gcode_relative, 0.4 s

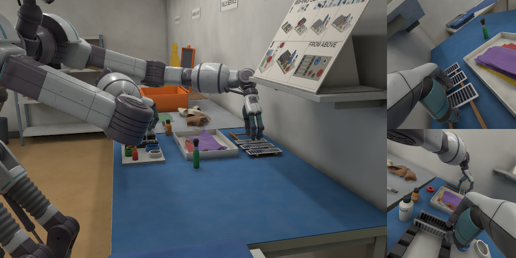R 412 314 99, 8 18 -98, 94 30 13, 11, tips 20 33 153, 29 64 155, 6 65 153. L 851 415 50, 2 -2 -100, -35 94 -2, 64, tips 22 -16 153, 30 -100 154, 6 -100 155. Base. Camera 847 -1097 455, -16 96 -25, 99 16 -2

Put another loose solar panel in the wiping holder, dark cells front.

T1 G91 G1 X-0.1 Y-0.1 Z1.9 A0.0 B0.0 C0.0 S11.5
T2 G91 G1 X0.1 Y-0.3 Z-2.2 A0.0 B0.0 C-0.5 S64.0
